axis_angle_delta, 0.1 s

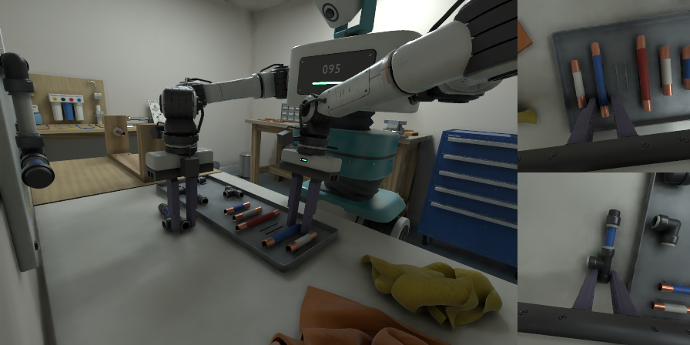R 487 -124 16, -1 -2 -100, -100 -1 1, 25. L 286 47 21, 11 0 -99, 1 -100 0, 29. Base. Camera 715 339 282, -68 -68 -27, -72 69 5

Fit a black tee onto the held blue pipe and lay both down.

right position: 0.0 0.0 -0.1; rotation: 0.99 -0.14 0.00 0.5; gripper: 3.7
left position: 0.0 0.0 0.1; gripper: 0.0
